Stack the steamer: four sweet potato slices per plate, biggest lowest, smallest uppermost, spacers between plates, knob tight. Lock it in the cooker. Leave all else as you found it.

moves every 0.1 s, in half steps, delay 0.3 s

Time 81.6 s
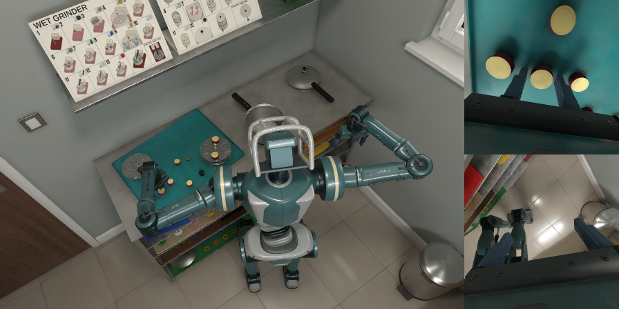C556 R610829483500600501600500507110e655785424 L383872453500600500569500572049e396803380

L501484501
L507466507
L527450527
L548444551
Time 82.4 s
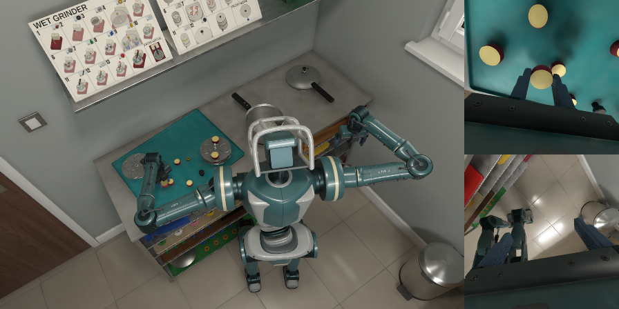C556 R610829483500600501600500507110e655785424 L390861461500600500569500572037e394803384

L573484577
L573488577
L575490578
L575494578
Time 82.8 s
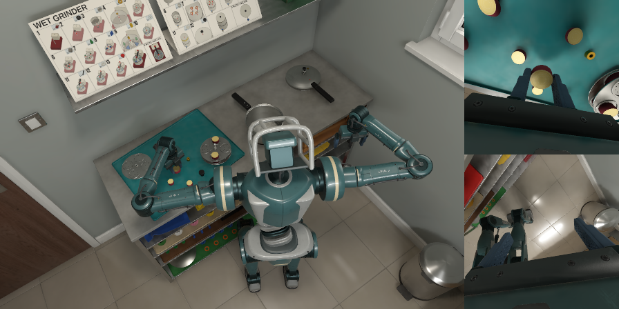C556 R610829483500600501600500507110e655785424 L405855477500600500569501572037e389802401

Re500500500 L575498578e513490606
L575504578
L572510578
L567522572
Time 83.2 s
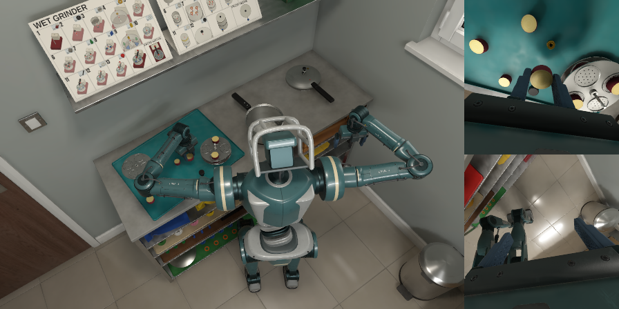C556 R610829483500600501600500507110e655785424 L421854493500600499569501572037e388802423

L546528547
L522530523
L505520507
L501508501
